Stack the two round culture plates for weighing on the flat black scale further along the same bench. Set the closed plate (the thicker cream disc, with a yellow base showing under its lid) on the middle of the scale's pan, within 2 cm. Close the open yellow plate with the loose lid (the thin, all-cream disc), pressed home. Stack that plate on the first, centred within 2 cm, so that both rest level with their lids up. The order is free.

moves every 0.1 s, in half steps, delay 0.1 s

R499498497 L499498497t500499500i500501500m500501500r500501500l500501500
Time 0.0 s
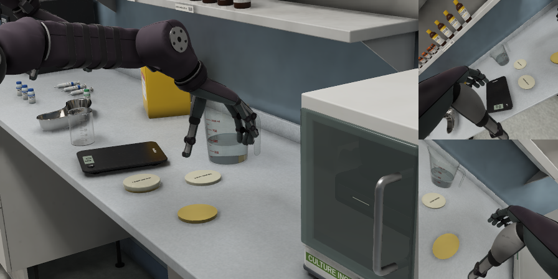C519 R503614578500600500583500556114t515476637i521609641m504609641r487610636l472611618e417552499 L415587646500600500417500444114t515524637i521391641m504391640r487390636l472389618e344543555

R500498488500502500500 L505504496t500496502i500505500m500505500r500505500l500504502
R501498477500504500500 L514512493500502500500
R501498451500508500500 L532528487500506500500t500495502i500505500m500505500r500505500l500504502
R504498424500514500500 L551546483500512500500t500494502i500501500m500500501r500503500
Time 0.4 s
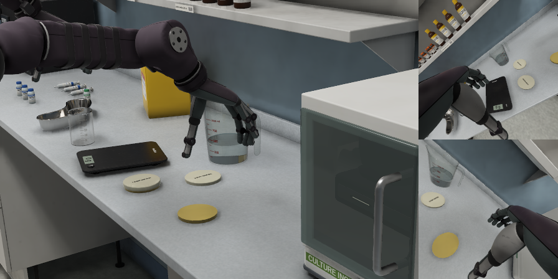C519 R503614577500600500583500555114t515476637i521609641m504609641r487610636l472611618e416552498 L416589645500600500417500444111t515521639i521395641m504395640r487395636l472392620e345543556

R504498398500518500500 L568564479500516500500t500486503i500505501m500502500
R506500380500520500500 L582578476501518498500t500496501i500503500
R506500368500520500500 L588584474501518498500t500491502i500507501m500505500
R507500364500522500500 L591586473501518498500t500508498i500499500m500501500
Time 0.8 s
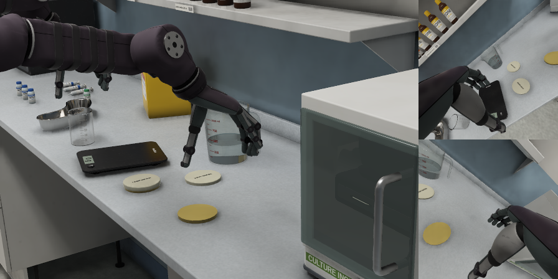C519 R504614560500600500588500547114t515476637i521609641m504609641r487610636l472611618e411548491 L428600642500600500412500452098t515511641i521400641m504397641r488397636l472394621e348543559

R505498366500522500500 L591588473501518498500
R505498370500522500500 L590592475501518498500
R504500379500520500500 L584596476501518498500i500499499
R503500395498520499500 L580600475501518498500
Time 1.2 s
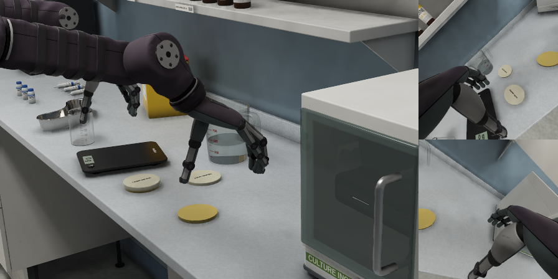C519 R505614541500600501593499537114t515476637i521609641m504609641r487610636l472611618e405544481 L441613639500600500408500460104t515517640i521399641m504398641r488397636l472395621e355544564

R502500418498518499500 L571604479503518499500
R502498442498514499500 L561606482500518500500
R501498465499510502500 L545600486500514500500
R500498481 L528590490501512498500
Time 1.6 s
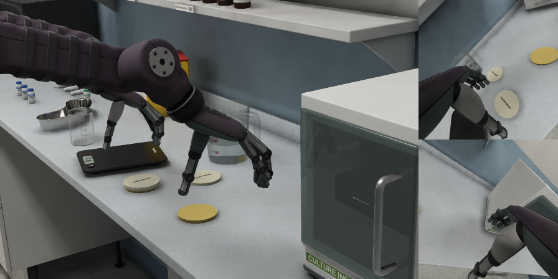C519 R506614526501600501596499527114t515476637i521609641m504609641r487610636l472611618e400543476 L454630636500600500405500470105t515518640i521399640m504398641r488397636l472395621e364547571

L514572493
L505552496
L501530498
L499514497500500500500
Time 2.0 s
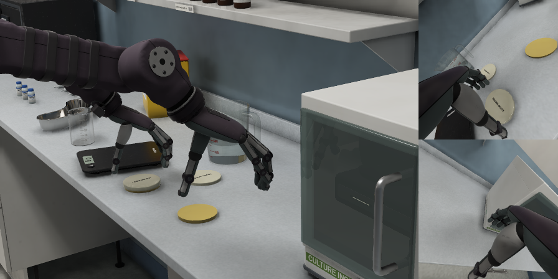C519 R506614524500600500597500524114t515476637i521609641m504609641r487610636l472611618e399543476 L458645635501600500403501475105t515518640i521398640m504398641r488397636l472395621e370550576

hold
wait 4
L499496497
R499498494 L498494496
hold
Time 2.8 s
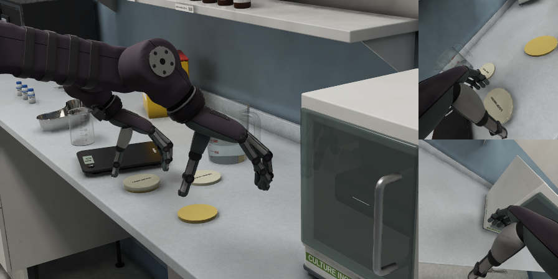C519 R506614524500600500597500524114t515476637i521609641m504609641r487610636l472611618e399543476 L458646635501600500403501475105t515518640i521398640m504398641r488397636l472395621e370550576

hold
hold
L499500497
L499508497
L499518497
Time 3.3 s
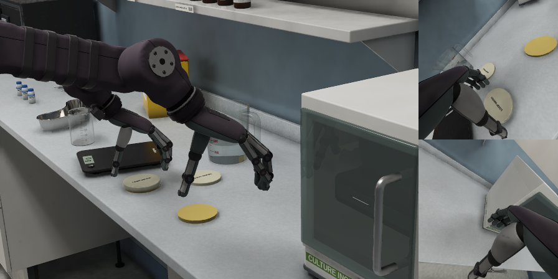C519 R506614524500600500597500525114t515476637i521609641m504609641r487610636l472611618e399543476 L458645635501600500403501475105t515518640i521398640m504398641r488397636l472395621e370550576

L501530498
L501538498
L499536497
L499526497
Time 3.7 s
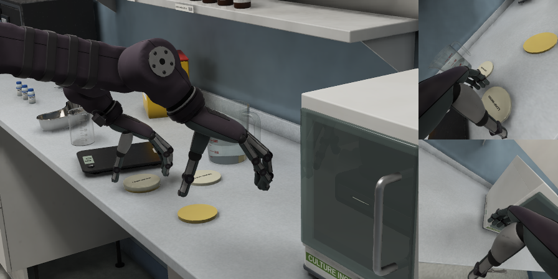C519 R506614524500600500597500525114t515476637i521609641m504609641r487610636l472611618e399543476 L458650635500600500403500475105t515518640i521398640m504398641r488397636l472395621e371551577

L499514497
L499506497
hold
hold
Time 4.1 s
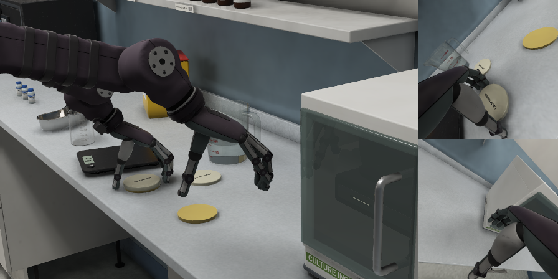C519 R506614524500600500597500525114t515476637i521609641m504609641r487610636l472611618e399543476 L458654635501600500403501475105t515518640i521398640m504398641r488397636l472395621e372552579

hold
Lt500488500i500513500m500512500r500512500l500512500
hold
Lt500489500i500512500m500512500r500512500l500510499
Lt500502499i500501500
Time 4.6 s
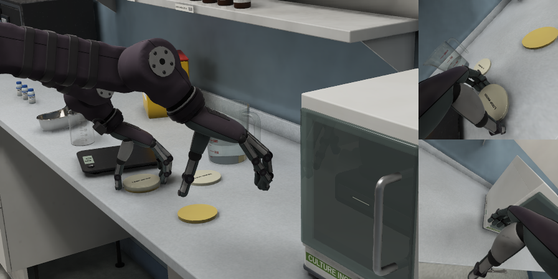C519 R506614524500600500597500525114t515476637i521609641m504609641r487610636l472611618e399543476 L458654635501600500403501475092t515511640i521405640m504404641r488403636l472402622e372552579

Lt500498500i500502500m500500499r500506500l500505500
Lt500491501i500505500m500501499
Lt500483502i500508500m500502500
Lt500483502i500509500m500504500
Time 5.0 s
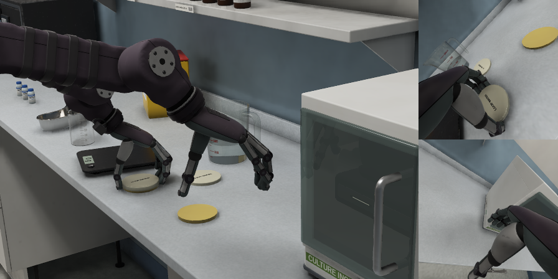C519 R506614524500600500597500525114t515476637i521609641m504609641r487610636l472611618e399543476 L458654635501600500403501475084t515508640i521409640m504409640r488414636l472411621e372552579

Lt500484501i499511500m500506500l500501500
hold
hold
L499484497
L498468503
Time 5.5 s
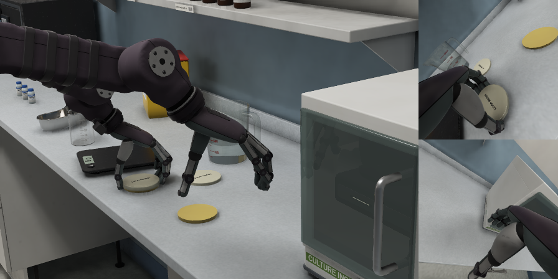C519 R506614524500600500597500525114t515476637i521609641m504609641r487610636l472611618e399543476 L458654635501600500403501475082t515506640i521409641m504409641r488414636l472412621e372552579

L492448523
L486436548
L476440582
L468454605
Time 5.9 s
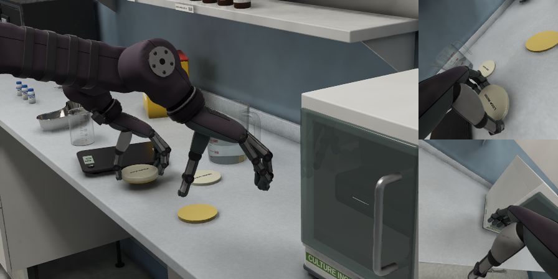C519 R506614524500600500597500525114t515476637i521609641m504609641r487610636l472611618e399543476 L457647638501600500403501475082t515506640i521409641m504409641r488414636l472412621e371552578

L463474621
L461488627
L462498630
L461506627
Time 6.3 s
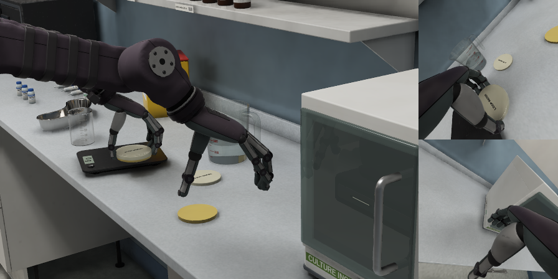C519 R506614524500600500597500524114t515476637i521609641m504609641r487610636l472611618e399543476 L452642657500600500403500475082t515506640i521409641m504409641r488414636l472412621e372557585

L465516613
L470526595
L479532563
L488532533
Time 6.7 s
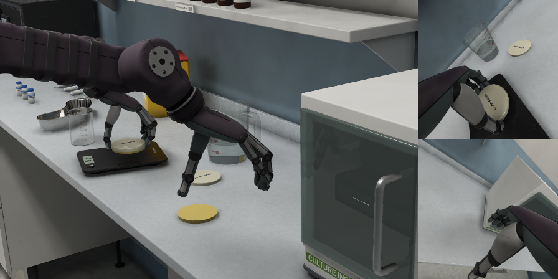C519 R506614524500600500597500524114t515476637i521609641m504609641r487610636l472611618e399543476 L446644677500600500403500475082t515506640i521409641m504409641r488414636l472412621e376568596

L495526511
L499518502
hold
L499504497
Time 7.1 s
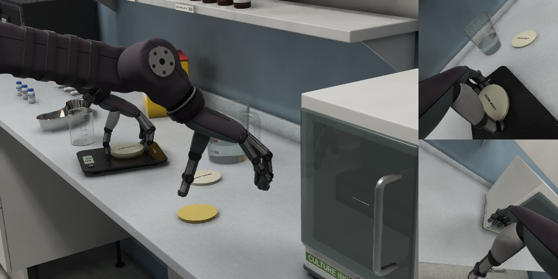C519 R506614524500600500597500525114t515476637i521609641m504609641r487610636l472611618e399543476 L444649682501600500403501475082t515506640i521409641m504409641r488414636l472412621e377572600

hold
hold
L499502497t501488501i500508500m500504500
L499500497t500496501i500503500m500501500
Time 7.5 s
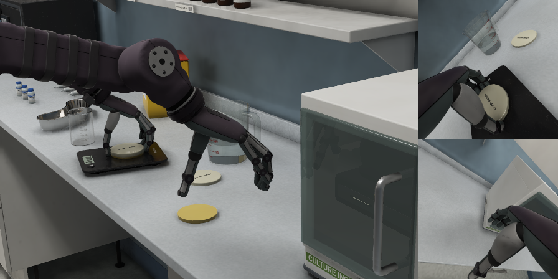C519 R506614524500600500597500525114t515476637i521609641m504609641r487610636l472611618e399543476 L444649682501600500403501475082t515506640i521409641m504409641r488414636l472412621e377572600

Lt500501500i500499500m500499500r500499500l500499500
L499496497t500503500i500497500m500497500r500496500l500496500
L500482496t500504500i500494500m500494500r500494500l500494500
L504468491t500509500i500488500m500488500r500484500l500488501
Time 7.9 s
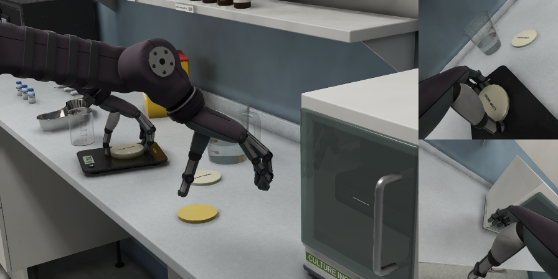C519 R506614524500600500597500525114t515476637i521609641m504609641r487610636l472611618e399543476 L444649682501600500403501475085t515509640i521408641m504408640r488413636l472411621e377572600

L523450472500504500500i500491500
L545442448500508500500i500495500m500495500
L572454425500516500500l501497500
L587470409500522500500i500501500m500501500l500496499
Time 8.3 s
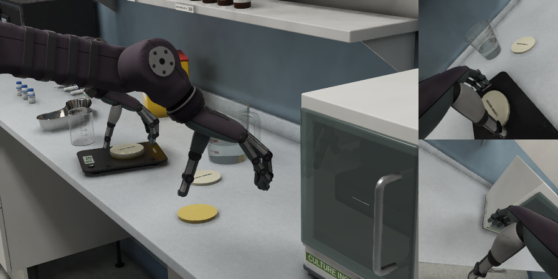C519 R506614524500600500597500524114t515476637i521609641m504609641r487610636l472611618e399543476 L448643678501600500403501477105t515518640i521397641m504397640r487398636l472399622e377570597

L595490400500530500500
L600500396500534500500
L604506398500536500500
L607508400500536500500t500501500
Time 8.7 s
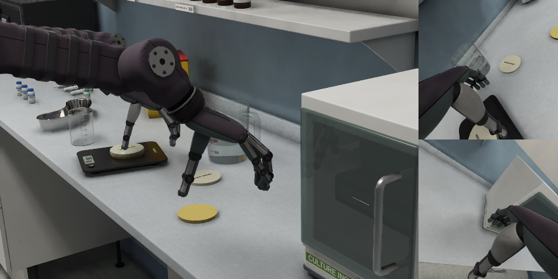C519 R506614524500600500597500525114t515476637i521609641m504609641r487610636l472611618e399543476 L463640663501600500400501492104t515517640i521398641m504398640r487398636l472395621e381566594

L610510409500534500500
L613508420500534500500
L605512439500532500500
L592516457501530498500
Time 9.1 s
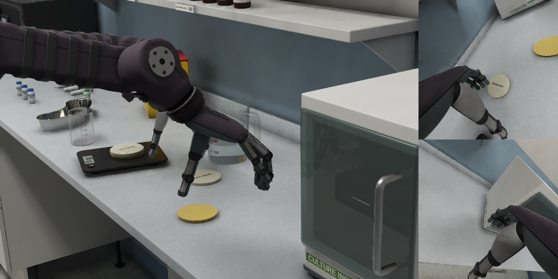C519 R506614524500600500597500525114t515476637i521609641m504609641r487610636l472611618e399543476 L481642648500600500401500512105t515518640i521398641m504398640r487397636l472395621e390569593

L562522473501522498500
L536524485501514498500
L515518491
hold
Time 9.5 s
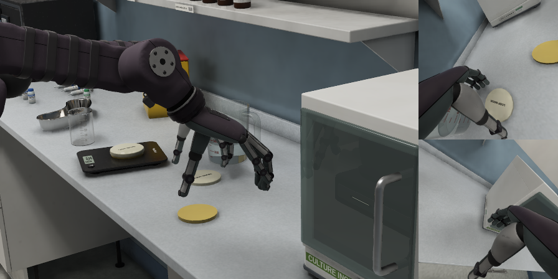C519 R506614524500600500597500524114t515476637i521609641m504609641r487610636l472611618e399543476 L493645643500600500403500525105t515518640i521398641m504398640r487397636l472395621e400577594

hold
hold
hold
L500510500
L500522500
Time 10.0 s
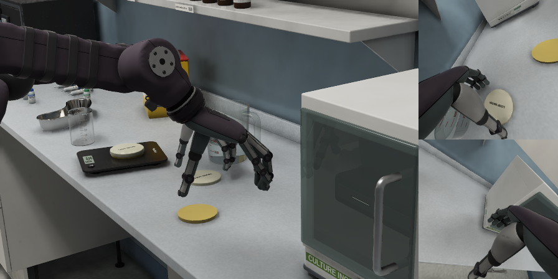C519 R506614524500600500597500524114t515476637i521609641m504609641r487610636l472611618e399543476 L494647642501600500404501527105t515518640i521398641m504398640r487397636l472395621e400578595

L500534500
L501538498
L499532497
L499524497
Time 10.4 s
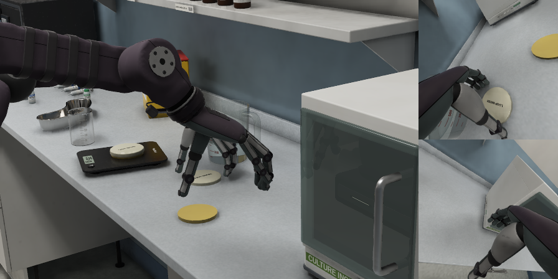C519 R506614524500600500597500525114t515476637i521609641m504609641r487610636l472611618e399543476 L495652643501600500404501527105t515518640i521398641m504398640r487397636l472395621e401579596

hold
hold
L498506499
hold
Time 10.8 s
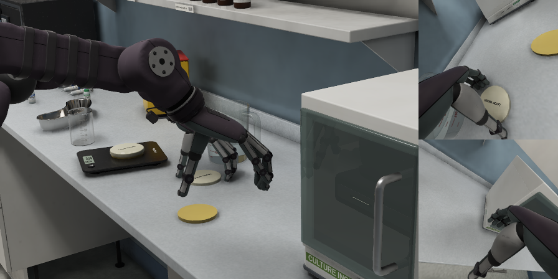C519 R506614524500600500597500525114t515476637i521609641m504609641r487610636l472611618e399543476 L495654643502600500404502527105t515519640i521398641m504398640r487397636l472395621e401580596

Lt500499500
Li500499500
L498504499t500488500i500512500m500512501r500512500l500512500
L498502499t500487500
L498500499t500487500i500512500m500512500r500512500l500510499
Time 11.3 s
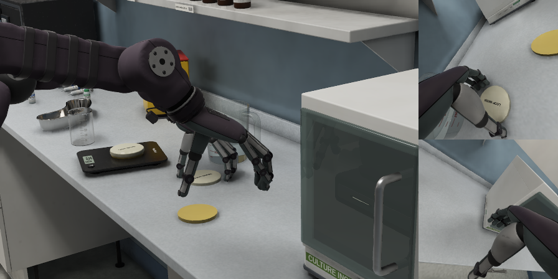C519 R506614524500600500597500525114t515476637i521609641m504609641r487610636l472611618e399543476 L495654643502600500404502527096t515514639i521404641m504402640r488404636l472403622e401580596

Lt500496501i500501500m500501500l500503499
Lt500492502i500505500m500501500r500503500l500503500
Lt500486502i500509500m500502500
Lt501483501m500504500
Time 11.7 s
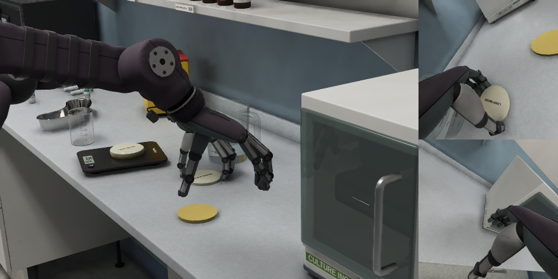C519 R506614524500600500597500525114t515476637i521609641m504609641r487610636l472611618e399543476 L495654643501600500404501527084t515508640i521409641m504408641r488412636l472409621e401580596

Li499509500r500501500
Li499510500m500504500
Lr500501500l500501500
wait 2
L498488496
L499472490
L497448467
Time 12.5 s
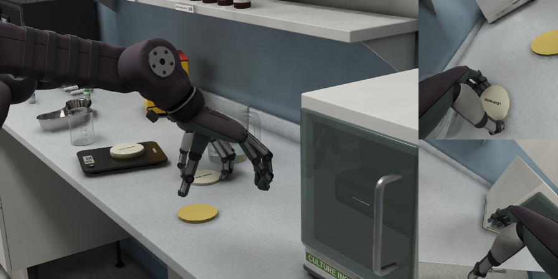C519 R506614524500600500597500525114t515476637i521609641m504609641r487610636l472611618e399543476 L494654643501600500404501527082t515506640i521409641m504408641r488413636l472411621e401580596

L498432437
L495436404
L493454377
L492474364
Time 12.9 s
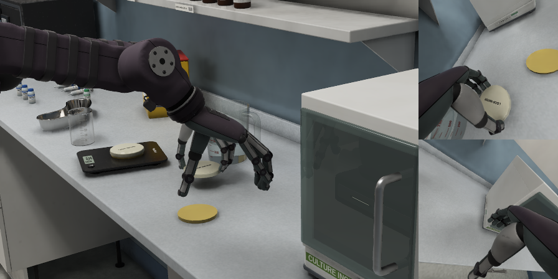C519 R506614524500600500597500524114t515476637i521609641m504609641r487610636l472611618e399543476 L494644632501600500404501527082t515506640i521409641m504408641r488413636l472411621e397572592

L492486357
L493494355
L491498359
L493502374
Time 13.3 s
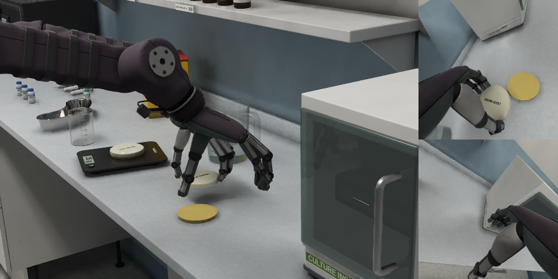C519 R506614524500600500597500525114t515476637i521609641m504609641r487610636l472611618e399543476 L493642609501600500404501527082t515506640i521409641m504408641r488413636l472411621e391560582

L493504393
L495508423
L496510447
hold
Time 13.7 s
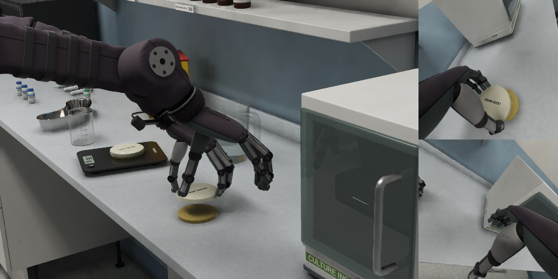C519 R506614524500600500597500525114t515476637i521609641m504609641r487610636l472611618e399543476 L492643592501600500404501527082t515506640i521409641m504408641r488413636l472411621e387554575

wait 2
L499498497
Lt500486501
hold
L499506497t500482500i500513499m500506499
L498518499
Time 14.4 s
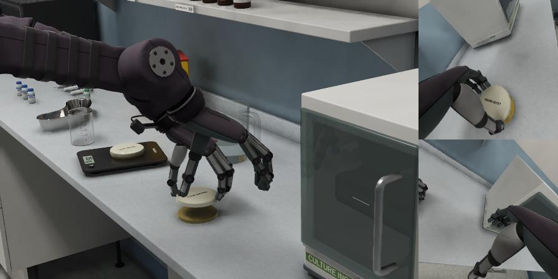C519 R506614524500600500597500524114t515476637i521609641m504609641r487610636l472611618e399543476 L492644590501600500404501527082t515506640i521409641m504408641r488413636l472411621e387553574

L498530499t500481500i500514499r500501500
L500538500t500481501
L499538497
L499532497t501481501i499513499
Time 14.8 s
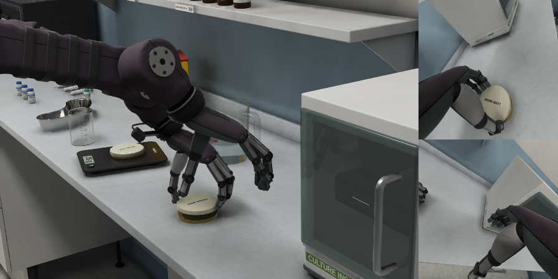C519 R506614524500600500597500524114t515476637i521609641m504609641r487610636l472611618e399543476 L492648590501600500404501527082t514505640i521409641m504409641r488414636l472411621e389554575

L498524499
L498518499
L498518499
L498522499
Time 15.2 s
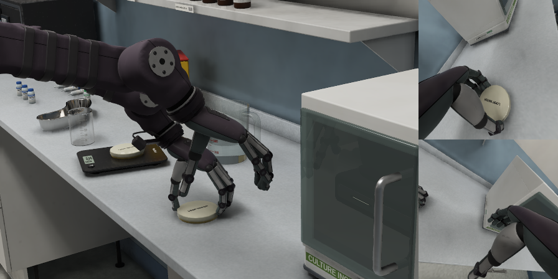C519 R506614524500600500597500525114t515476637i521609641m504609641r487610636l472611618e399543476 L492652590501600500404501527082t514506640i521409640m504409640r488414636l472411621e390555576

L498522499
hold
hold
hold
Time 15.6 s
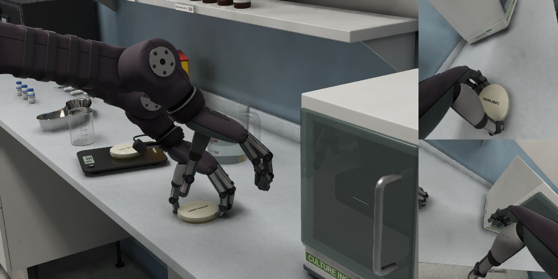C519 R506614524500600500597500525114t515476637i521609641m504609641r487610636l472611618e399543476 L493654590501600500404501527082t514506640i521410640m504409640r488414636l472411621e391556576

L497496498
L494478501
L490448512499498502500
L482420529500496500500
L468414558500488500500
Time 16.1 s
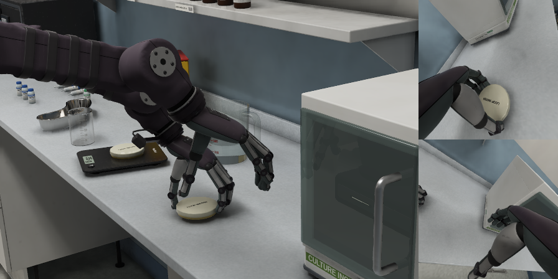C519 R506614524500600500597500524114t515476637i521609641m504609641r487610636l472611618e399543476 L492650591500600500404500527082t514506640i521410640m504409640r488414636l472411621e390555576

L453428584500482500500
L445450605500474500500
L438466615500470500500
L436482618500468500500
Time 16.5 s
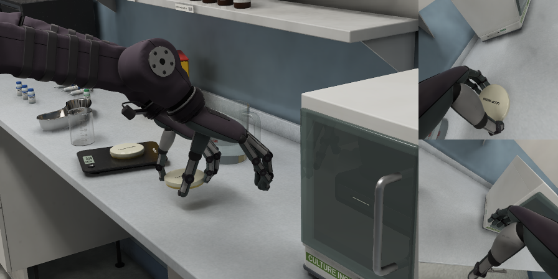C519 R506614524500600500597500525114t515476637i521609641m504609641r487610636l472611618e399543476 L484639605501600500401501516082t514506640i521410640m504409640r488414636l472411621e382552575

L435488620500468500500
L435496620500468500500
L435496620500466500500
L434498622502466501500
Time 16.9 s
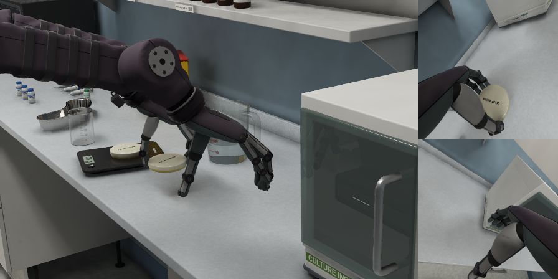C519 R506614524500600500597500525114t515476637i521609641m504609641r487610636l472611618e399543476 L474637626501600500400501497082t514506640i521410640m504409640r488414636l472411621e377552577

L435498620502466501500
L435498620502468501500
L435498620500468500500
L435498620500468500500
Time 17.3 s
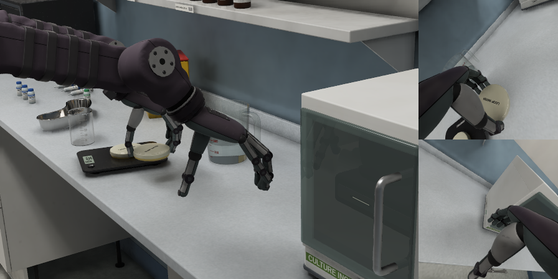C519 R506614524500600500597500525114t515476637i521609641m504609641r487610636l472611618e399543476 L463637646500600500402500478082t514506640i521410640m504409640r488414636l472411621e376554580

L435500620500470500500
L435504620503474499500
L437508616503480499500
L442518605
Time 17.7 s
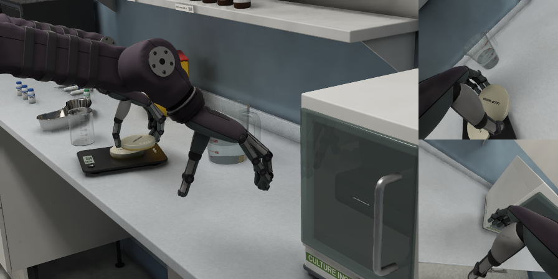C519 R506614524500600500597500525114t515476637i521609641m504609641r487610636l472611618e399543476 L453638667501600500407501462082t514506640i521410640m504409640r488414636l472411621e377558586

L450526589
L466530561
L480530535
L491526511
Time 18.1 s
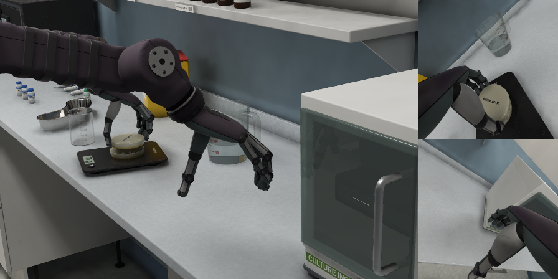C519 R506614524500600500597500525114t515476637i521609641m504609641r487610636l472611618e399543476 L445642681501600500409501459082t514506640i521410640m504409640r488414636l472411621e378566594

L496518502
L498510499
hold
hold
